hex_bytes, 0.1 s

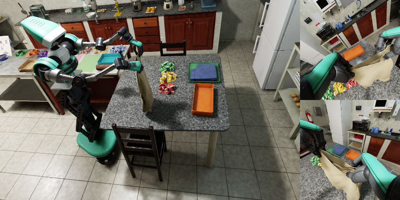R -202 836 1284, 2 81 59, 99 -8 8, 1, tips 14 40 124, 21 54 127, 4 57 125, -12 52 120, -28 51 110. L -192 798 1408, 1 99 -15, -99 3 16, 0, tips 16 -37 125, 22 -51 126, 4 -49 125, -13 -46 122, -27 -49 110. Base. Camera 2109, -9 68 73, 99 13 0

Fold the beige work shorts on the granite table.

800800800800800800FFF800800800800800800800800800800800800800800800800800800800800800FFF8008008008008008008008008008008008008008008007FA800800
